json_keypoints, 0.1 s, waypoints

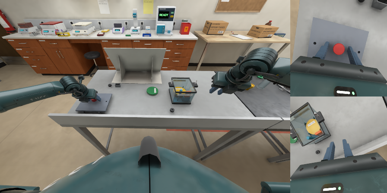R 469 -331 180, 41 -10 -91, -25 -97 0, 26. L 525 345 41, 42 1 -91, 1 -100 0, 59. Base. Camera 111 2 498, 70 2 -71, 3 -100 0
{"right": {"points": [420.5, -318.8, 288.8, 475.0, -308.6, 179.9, 463.4, -353.3, 179.7]}, "left": {"points": [474.4, 344.0, 149.4, 525.4, 305.1, 40.4, 524.5, 384.6, 40.6]}, "base": [0.0, 0.0, 0.000]}

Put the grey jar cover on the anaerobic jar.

{"right": {"points": [422.1, -318.4, 289.8, 475.2, -307.4, 180.3, 464.0, -352.2, 180.1]}, "left": {"points": [473.5, 344.0, 151.0, 524.7, 305.0, 42.2, 523.8, 384.5, 42.4]}, "base": [0.4, 0.0, 0.000]}
